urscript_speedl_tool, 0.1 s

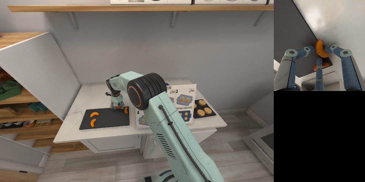R -153 626 464, 0 100 0, 82 0 58, 36, tips 0 -26 146, 22 13 146, -23 13 147. Base. Camera 656, 0 69 72, 100 0 0

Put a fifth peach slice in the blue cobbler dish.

speedl(in_tool([0.013, 0.007, 0.014, 0.47, -0.65, 0.08]), a=5)
rq_move(190)
set_thumb([0.000, 0.000, 0.000])
set_index([0.000, 0.000, 0.000])
set_middle([0.000, 0.000, 0.000])
set_base([0.000, 0.000, 0.00])
